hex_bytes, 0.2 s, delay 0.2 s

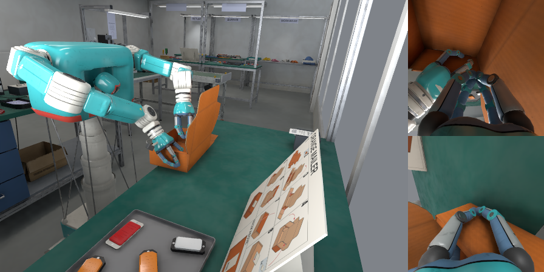R -81 443 812, 60 76 -25, -33 52 79, 15, tips 0 -5 125, 6 0 124, 0 24 120, -18 0 121. L -55 348 867, 10 92 -38, 76 18 63, 2, tips 0 6 125, 8 0 125, 0 -10 123, -9 0 125. Base. Camera 475, 2 37 93, 100 -5 0

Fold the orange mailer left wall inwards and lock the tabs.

800800800800800800FF58008008008008008008008008008008008007F77FB80680B7F6832FFF8007F07F87D68007E58007FE7EA8178007EB800800800
